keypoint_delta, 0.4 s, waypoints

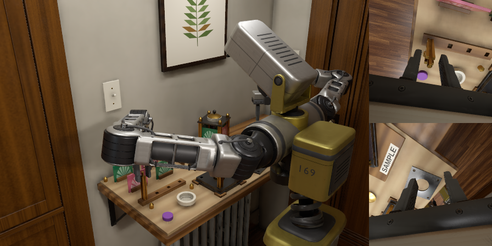R 336 519 1324, 0 100 0, 100 0 0, 48. L -154 583 970, 0 100 0, 74 0 68, 33. Base. Camera 702, -1 37 93, 100 2 0

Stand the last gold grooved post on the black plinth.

R499500500 L500522500488501491509501510 B499500500
